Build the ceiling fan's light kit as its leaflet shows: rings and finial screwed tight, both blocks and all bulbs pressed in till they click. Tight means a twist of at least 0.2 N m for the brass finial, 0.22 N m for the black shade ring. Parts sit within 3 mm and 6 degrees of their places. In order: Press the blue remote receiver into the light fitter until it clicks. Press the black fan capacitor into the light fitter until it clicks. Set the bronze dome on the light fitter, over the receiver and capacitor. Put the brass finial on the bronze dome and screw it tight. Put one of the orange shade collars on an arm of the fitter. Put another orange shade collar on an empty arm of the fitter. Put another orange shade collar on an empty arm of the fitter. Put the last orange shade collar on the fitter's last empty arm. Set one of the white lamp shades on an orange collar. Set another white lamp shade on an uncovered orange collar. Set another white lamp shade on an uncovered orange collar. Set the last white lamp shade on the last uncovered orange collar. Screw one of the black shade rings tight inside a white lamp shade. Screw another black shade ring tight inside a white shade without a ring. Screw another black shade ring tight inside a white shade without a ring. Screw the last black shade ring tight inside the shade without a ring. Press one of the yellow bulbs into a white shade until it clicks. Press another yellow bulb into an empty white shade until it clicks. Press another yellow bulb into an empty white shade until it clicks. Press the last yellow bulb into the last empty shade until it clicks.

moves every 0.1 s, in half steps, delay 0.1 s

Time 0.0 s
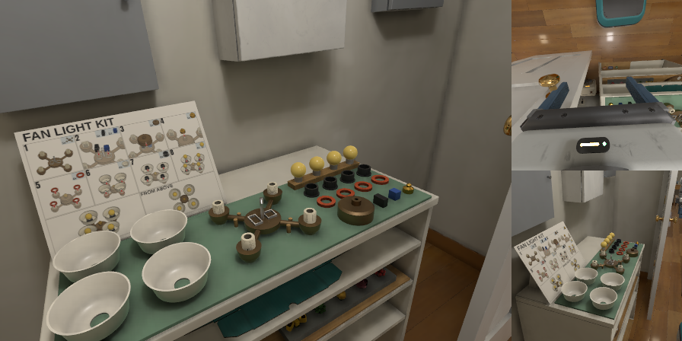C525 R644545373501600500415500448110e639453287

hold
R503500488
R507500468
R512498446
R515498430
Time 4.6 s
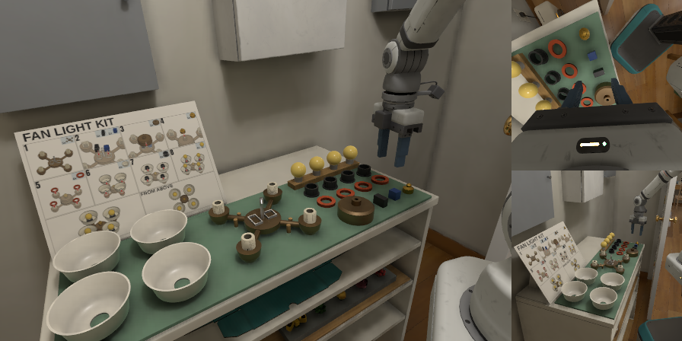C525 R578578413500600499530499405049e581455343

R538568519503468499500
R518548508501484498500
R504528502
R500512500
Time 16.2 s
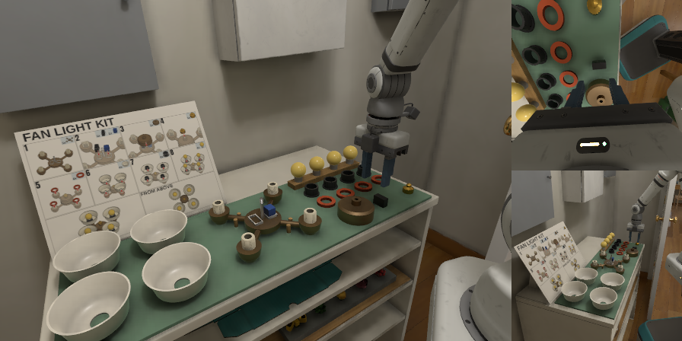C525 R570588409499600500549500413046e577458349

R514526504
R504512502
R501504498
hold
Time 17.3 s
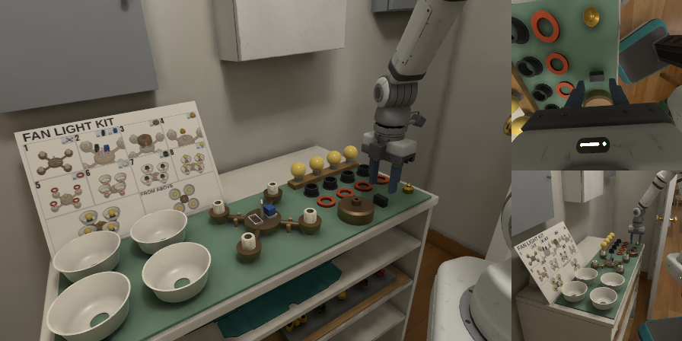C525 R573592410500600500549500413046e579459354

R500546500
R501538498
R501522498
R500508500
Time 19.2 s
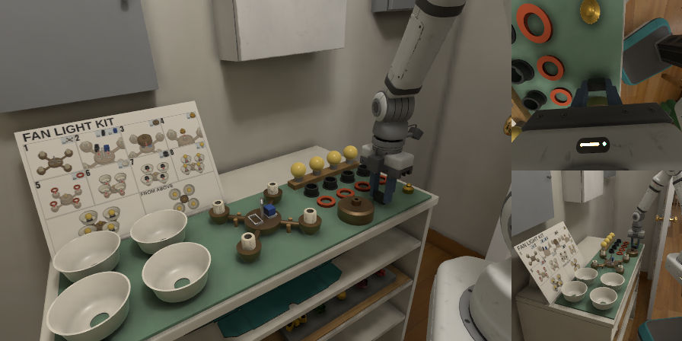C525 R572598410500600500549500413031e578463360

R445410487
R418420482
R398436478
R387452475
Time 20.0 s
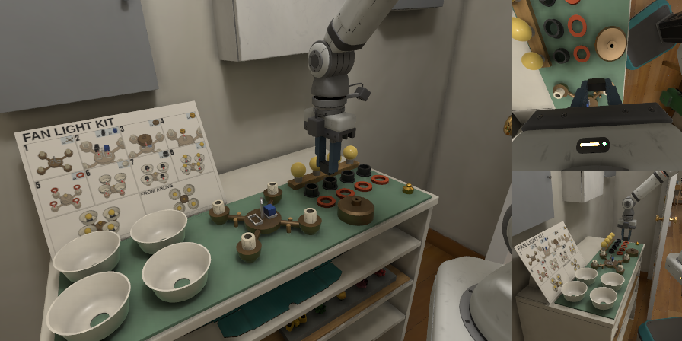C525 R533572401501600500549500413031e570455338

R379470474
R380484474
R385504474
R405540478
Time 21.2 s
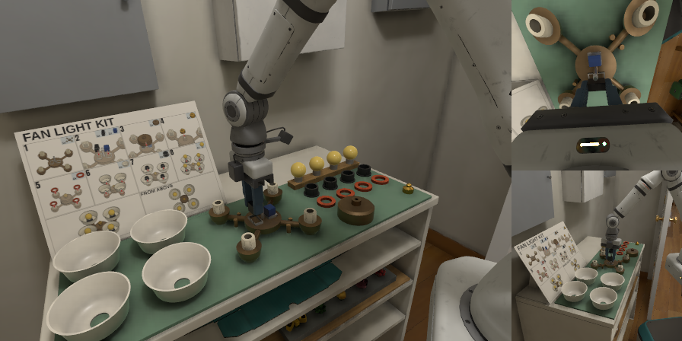C525 R494591393500600500549500413031e543466349

R502508501
hold
R500502500
hold
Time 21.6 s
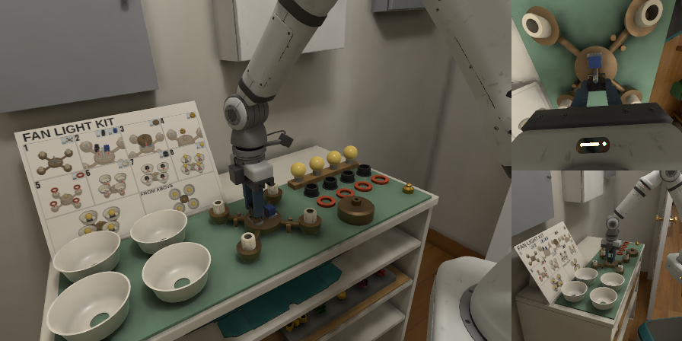C525 R494593393500600500549500413031e542467349

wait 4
R502504501
R504508502
R502512501501500498500
R500514500
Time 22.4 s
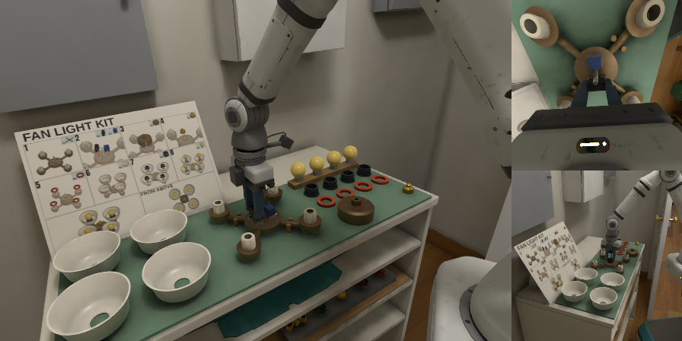C525 R494594393500600500549500413031e542467350

R500514500
R502514501
R502514501
R502512501
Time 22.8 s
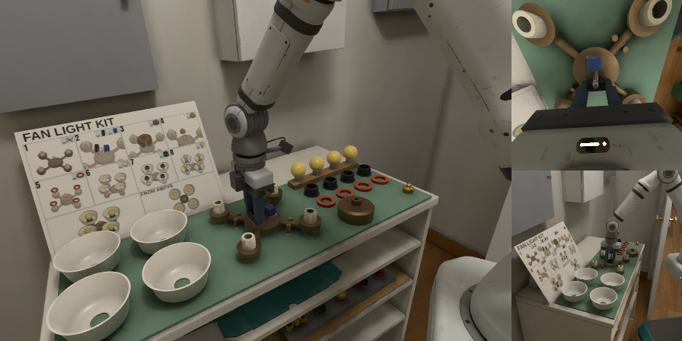C525 R494596393501600500549500413031e540469351

R502514501
hold
R502512501
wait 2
R502504501
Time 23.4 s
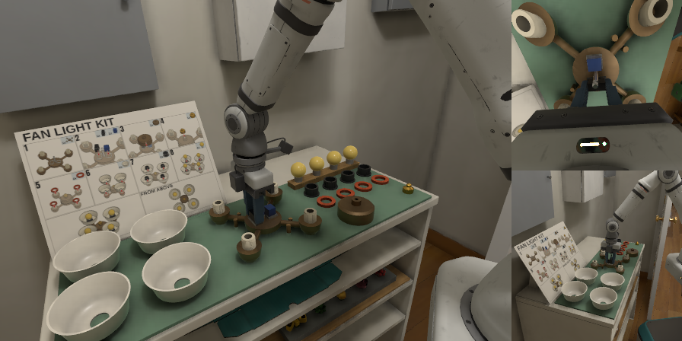C525 R494597393501600501549500413031e540469351

R502496501
hold
R502494501
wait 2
R500494500500500500515
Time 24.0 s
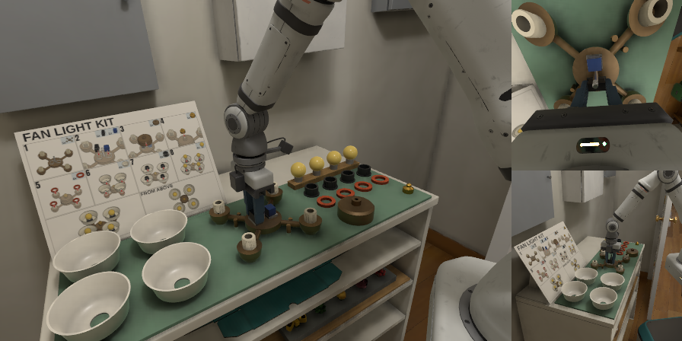C525 R494597393501600500549500413031e540469351

hold
hold
hold
hold
hold
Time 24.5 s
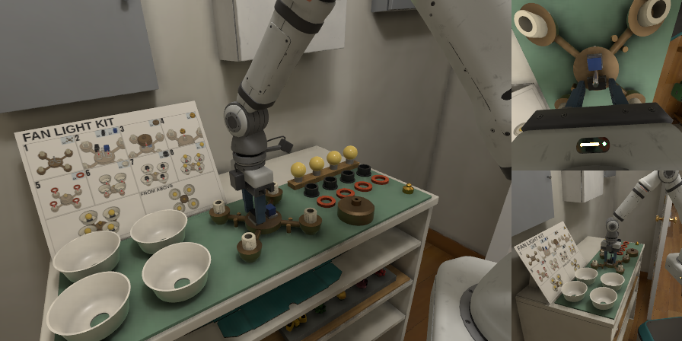C525 R494596393501600501549500413046e540468351

hold
hold
R502474501500500500496
R506446501
R530424502
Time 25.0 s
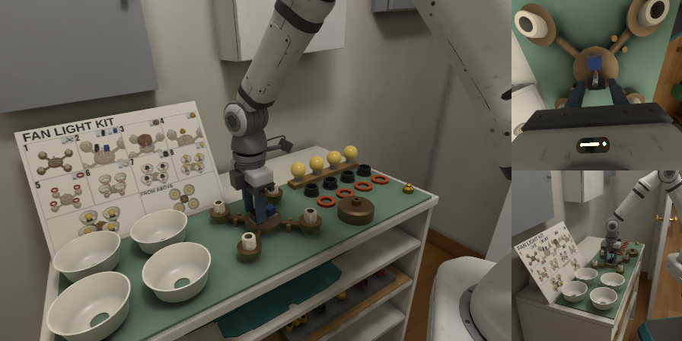C525 R494594393501600500549500413046e541468350

R559422506
R587442509
R608468512
R618490514498498499500
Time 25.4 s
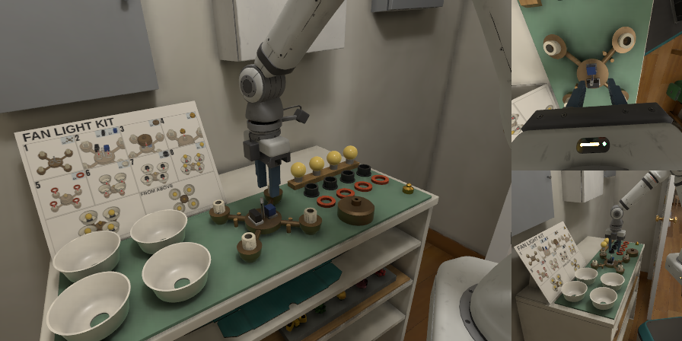C525 R506579394500600501549500413042e554460343

R623500514
R623504514
R623506514
R618512514500498500500
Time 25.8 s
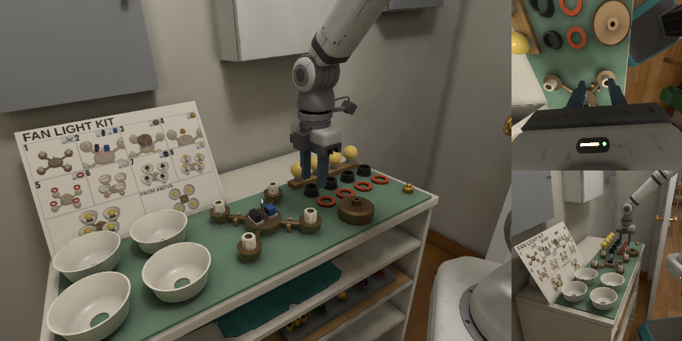C525 R531578397500600500550500413042e567456340

R606518513
R570528509
R535532504
R513526501
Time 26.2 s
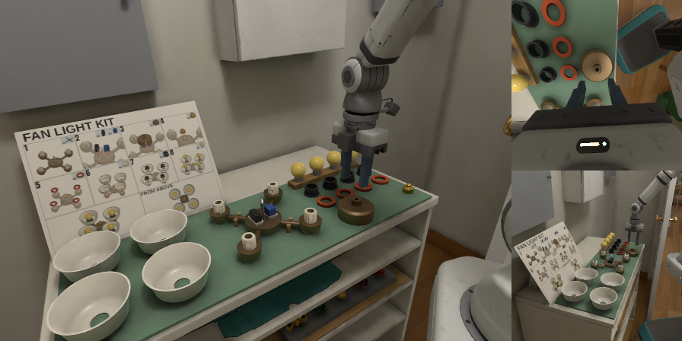C525 R553582399499600499551500414042e574455340

R504512502
R500504500
hold
hold
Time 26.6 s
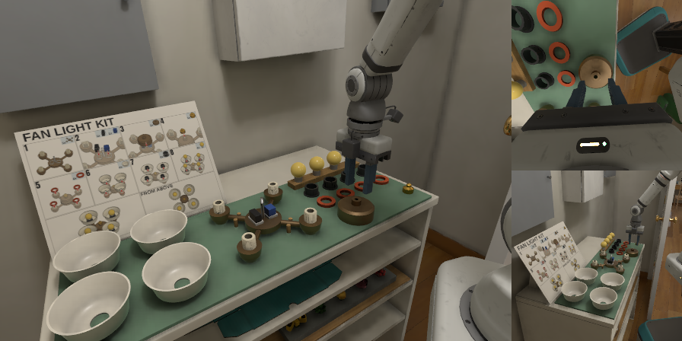C525 R554585399500600499551500414042e573456343

hold
hold
R500522504
R499542506501498498500
R500548504
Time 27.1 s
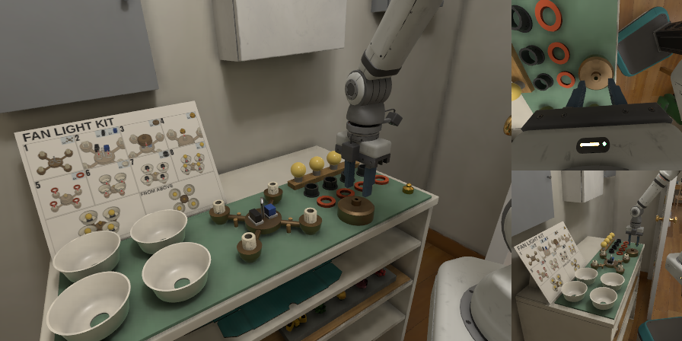C525 R554589400500600499551500414042e573456344

R500540500
R501524498
hold
hold
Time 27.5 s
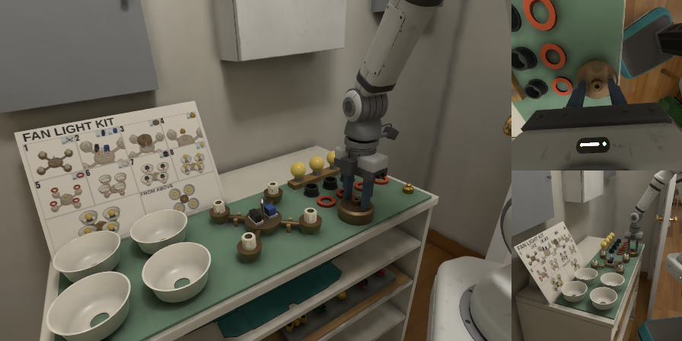C525 R554596400501600500551499414042e570459352

hold
R500500500500500500460
R500500500500500500460
R500500500500500500460
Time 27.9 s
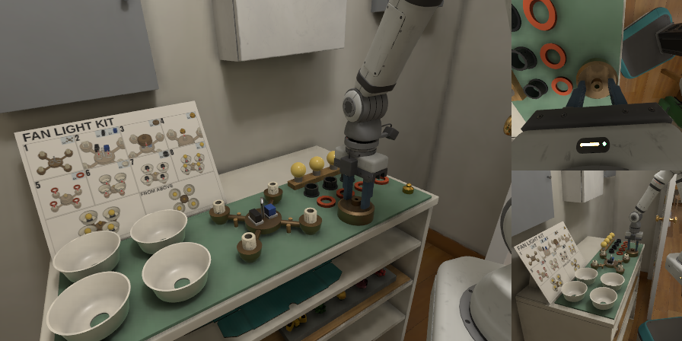C525 R554596400501600500551500414039e570459352

R500500500500500500465
hold
hold
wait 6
R496474498
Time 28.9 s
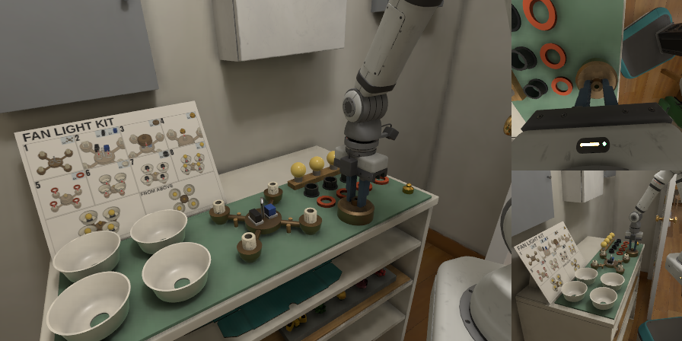C525 R554596400501600500551500414021e570459352

R487448499
R459430495502502501500
R426430494
R403440493500502500500
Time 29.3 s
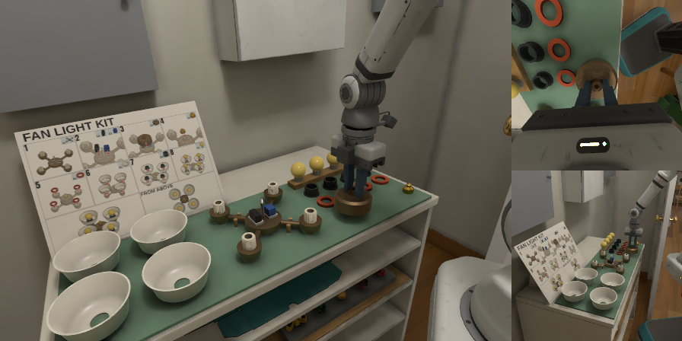C525 R550586399500600500551500414021e571456344

R391454490497502501500
R385460489497504501500
R385464489
R385468489499502502500
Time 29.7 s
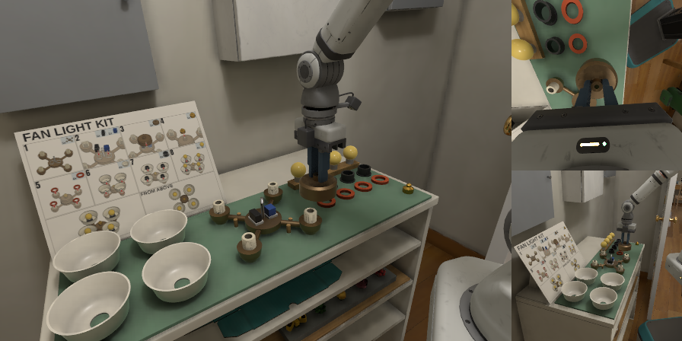C525 R528575398501600500549500413021e566456339

R388478491499502502500
R401506492499504502500
R418534493
R451540496
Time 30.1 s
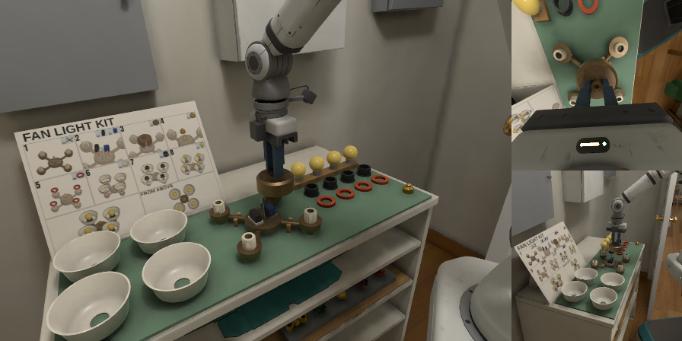C525 R505572396501600500547500412021e556459341

R483532499
R500522500
R503516499
R500510500
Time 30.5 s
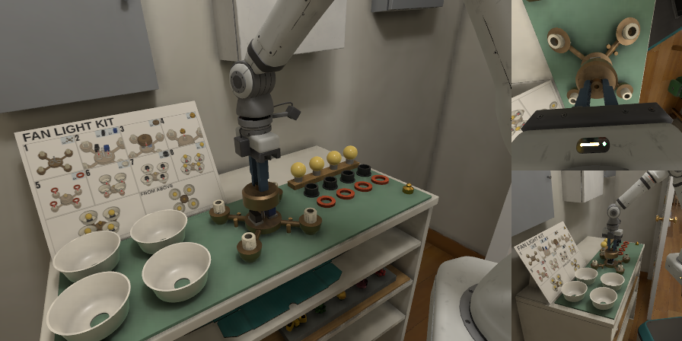C525 R498579395500600500547500412021e550462345

R500506500
hold
R500502500
hold
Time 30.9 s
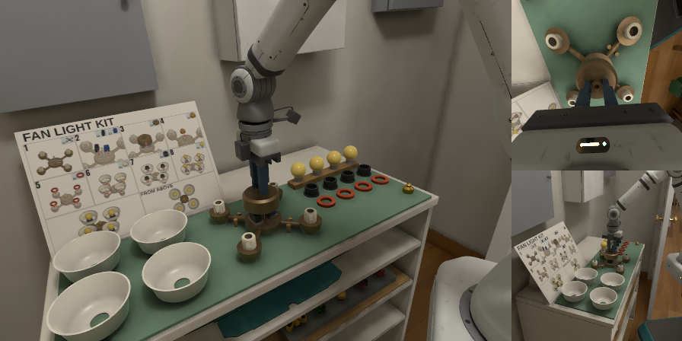C525 R498580395500600500547500412021e549462346

hold
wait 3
R502504501
R504508502501500498500
R504508502
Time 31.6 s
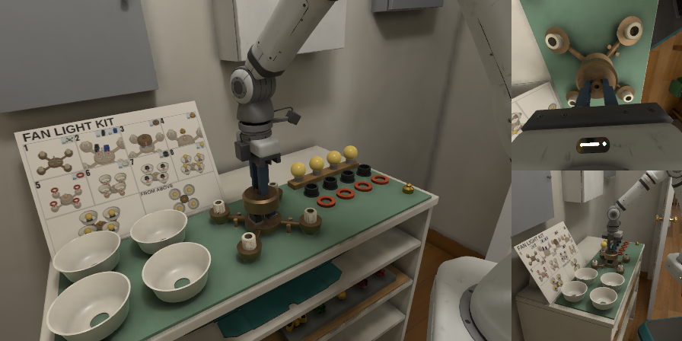C525 R498581395500600500547500412021e549462346

R502506501
R501512498
R501520498
R500522500
